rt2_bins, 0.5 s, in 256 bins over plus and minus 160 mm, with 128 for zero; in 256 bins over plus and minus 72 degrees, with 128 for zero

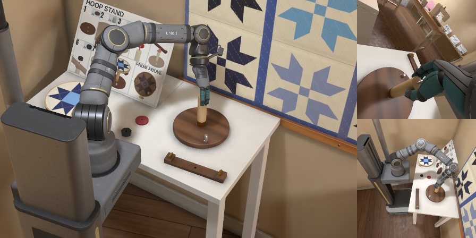R 439 -210 146, 1 0 -100, -90 -43 -1, 31, tips 12 16 105, 20 60 105, 5 60 106. Base. Camera -1040 -696 1425, 70 27 -66, 37 -93 1

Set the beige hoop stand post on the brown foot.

0 129 127 129 128 128 228 135 128 128 128 128 130 128 128 131 127 128 128 128
